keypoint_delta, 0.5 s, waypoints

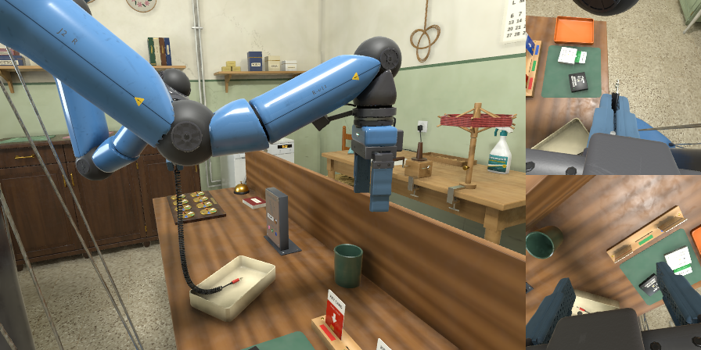R 184 177 534, 0 100 0, -3 0 -100, 94. L -173 116 591, 14 66 -74, -98 0 -19, 6. Camera 465, -1 24 97, 100 4 0

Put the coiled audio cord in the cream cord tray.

R501500500 L566557475499524525487524522
